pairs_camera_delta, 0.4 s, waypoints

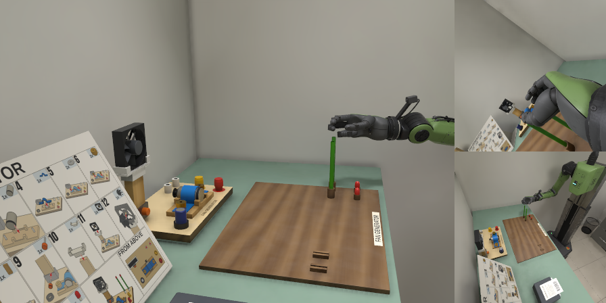R 297 -66 1101, -76 17 -63, -65 -18 74, 30, tips 15 24 124, 24 69 126, 6 69 126, -10 40 66. Base. Camera 428, -3 -96 -27

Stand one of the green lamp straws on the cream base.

position x=-5 y=+13 z=+18 rotation rx=-8.9 ry=-5.7 rz=+8.8 grip=+1 thumb thumb_x=+0 thumb_y=+0 thumb_z=+0 index index_x=+0 index_y=+0 index_z=+0 middle middle_x=+0 middle_y=+0 middle_z=+0 ring ring_x=+0 ring_y=+0 ring_z=+0 | base forward=+0 left=+0 turn_left=+0.0
